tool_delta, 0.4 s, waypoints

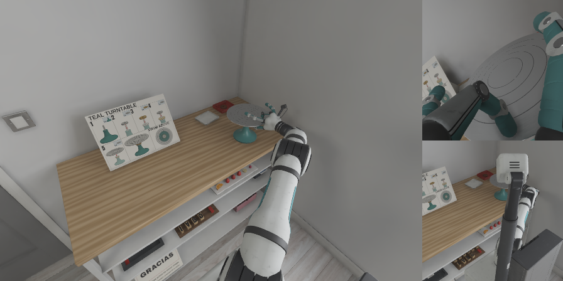R 255 596 956, -60 -1 80, -1 100 1, 79, tips 0 27 90, 80 -26 147, 30 49 150, -30 48 150, -80 -26 147. Base. Camera 800, 0 64 77, 100 0 0

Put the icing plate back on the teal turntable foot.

R500516502500500500485t500502496i500500500m497485499r503485499l501500500 B500500500
